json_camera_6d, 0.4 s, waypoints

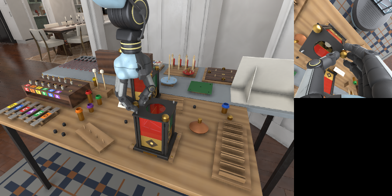R -40 12 557, 3 85 52, -95 19 -25, 20, tips 0 -21 176, 30 11 176, 0 22 179, -30 12 176. Base. Camera 541, -4 -85 -53
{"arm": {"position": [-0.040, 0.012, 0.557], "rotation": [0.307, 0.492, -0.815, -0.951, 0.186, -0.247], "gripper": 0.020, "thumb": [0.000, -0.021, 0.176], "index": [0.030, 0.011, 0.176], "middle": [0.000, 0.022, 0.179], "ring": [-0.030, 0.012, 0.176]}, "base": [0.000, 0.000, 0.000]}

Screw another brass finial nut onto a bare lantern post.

{"arm": {"position": [-0.039, 0.022, 0.563], "rotation": [0.307, 0.492, -0.814, -0.951, 0.187, -0.245], "gripper": 0.005, "thumb": [0.000, -0.014, 0.174], "index": [0.030, 0.011, 0.176], "middle": [0.000, 0.010, 0.175], "ring": [-0.030, 0.013, 0.176]}, "base": [0.000, 0.000, 0.000]}
